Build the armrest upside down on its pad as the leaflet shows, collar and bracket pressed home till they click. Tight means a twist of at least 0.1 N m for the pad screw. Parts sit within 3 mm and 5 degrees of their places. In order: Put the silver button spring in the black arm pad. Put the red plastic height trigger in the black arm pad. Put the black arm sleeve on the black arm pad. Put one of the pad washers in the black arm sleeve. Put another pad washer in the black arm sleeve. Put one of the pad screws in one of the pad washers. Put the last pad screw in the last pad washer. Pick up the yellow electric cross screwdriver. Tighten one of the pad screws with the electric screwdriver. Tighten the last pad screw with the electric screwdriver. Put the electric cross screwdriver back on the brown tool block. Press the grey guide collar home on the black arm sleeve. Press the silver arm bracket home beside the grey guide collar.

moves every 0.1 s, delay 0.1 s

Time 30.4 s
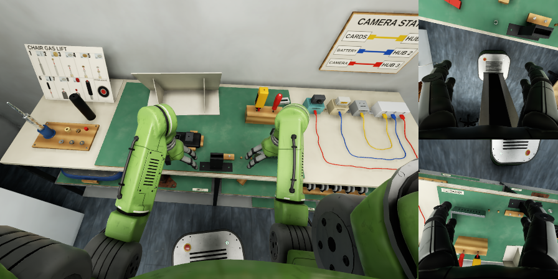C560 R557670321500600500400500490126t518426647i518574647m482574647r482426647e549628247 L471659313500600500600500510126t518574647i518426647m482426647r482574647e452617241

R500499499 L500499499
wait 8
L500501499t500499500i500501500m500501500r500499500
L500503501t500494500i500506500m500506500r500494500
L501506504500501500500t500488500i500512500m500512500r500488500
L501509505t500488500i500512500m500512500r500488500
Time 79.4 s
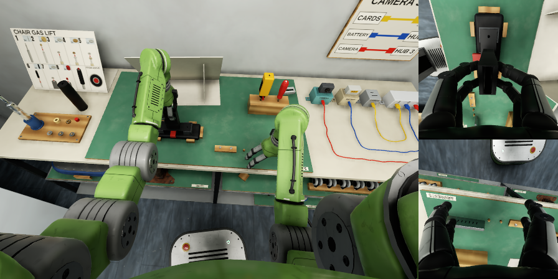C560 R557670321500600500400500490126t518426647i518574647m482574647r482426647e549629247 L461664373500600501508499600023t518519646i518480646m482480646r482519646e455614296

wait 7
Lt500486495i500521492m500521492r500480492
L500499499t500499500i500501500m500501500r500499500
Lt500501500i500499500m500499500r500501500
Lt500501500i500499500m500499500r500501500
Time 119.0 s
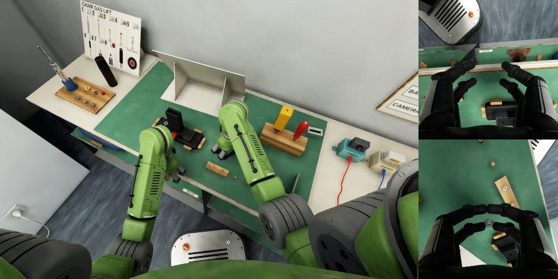C560 R518681335500600500418500443000t518492630i518505630m482515631r482487631e543619262 L464685315500600500416500554046t518531647i518469647m482469647r482531646e451643241

R461502526501485500500
R461502526501485501500
R461502526501485501500
R461502526501485500500
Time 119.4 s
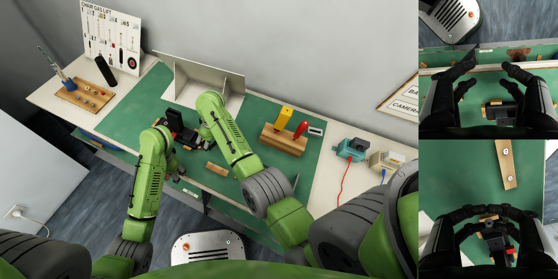C560 R499683349500600500435500424000t518492630i518505630m482515631r482487631e531616281 L464685314500600500416500554046t518531647i518469647m482469647r482531646e451643241

R463501525501485500500
R469501521501488501500
R477501516501491501500
R488500508501495501500
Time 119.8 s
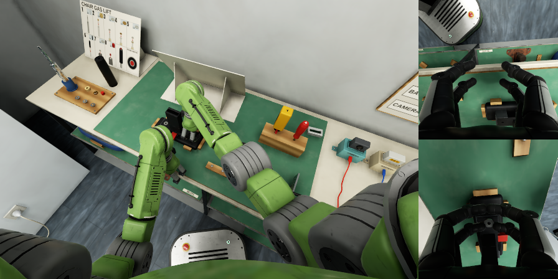C560 R484684359501600499451500413000t518492630i518505630m482515631r482487631e521611293 L464685314500600500416500554046t518531647i518469647m482469647r482531646e452643241

hold
hold
hold
hold
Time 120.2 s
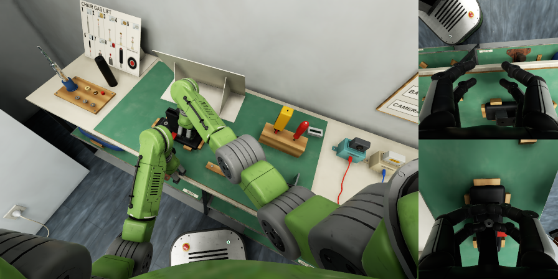C560 R482684360500600500454500411000t518492630i518505630m482515631r482487631e520611294 L464685314500600500416500554046t518531647i518469647m482469647r482531646e452643241

hold
hold
hold
hold
